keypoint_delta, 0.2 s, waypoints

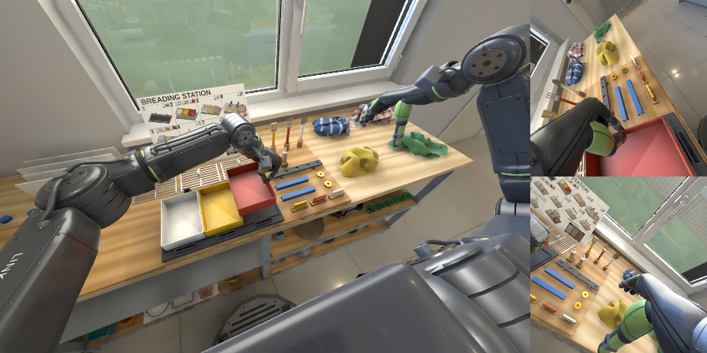R 309 277 411, 0 100 0, -35 0 94, 96, tips 15 -12 123, 21 106 124, 4 106 125, -13 107 122, -28 104 102. L 5 446 381, -14 99 -7, -83 -15 -53, 0, tips 15 -40 123, 17 -51 124, 6 -45 63, -10 -43 56, -22 -42 51. Base. Camera 1369, 0 75 66, 100 0 0

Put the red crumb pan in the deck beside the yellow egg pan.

R500500500499499500499499500 L510509504496499499504500504t507467481i506530482m500500500r500502501l500500500 B500500500
